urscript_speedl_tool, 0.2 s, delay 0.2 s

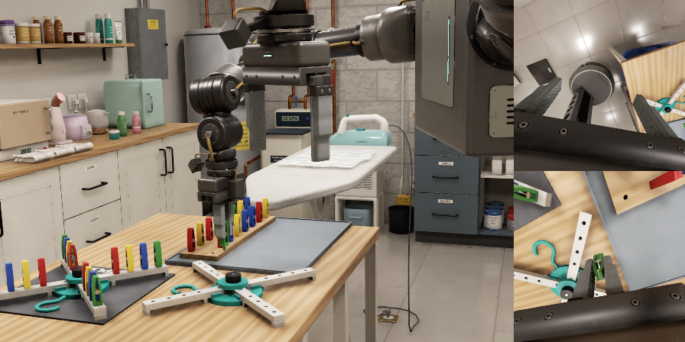R -81 373 1396, 0 100 0, 53 0 85, 15. L 32 114 811, 0 100 0, -58 0 81, 110. Base. Camera 469, -1 17 98, 100 3 0

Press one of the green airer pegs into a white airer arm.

speedl(in_tool([-0.199, -0.125, 0.000, 0.00, 0.00, 0.44]), a=5) # right
rq_move(255) # right
speedl(in_tool([0.000, 0.000, 0.000, 0.00, 0.00, 0.00]), a=5) # left
rq_move(0) # left
set_base([0.000, 0.000, 0.00])
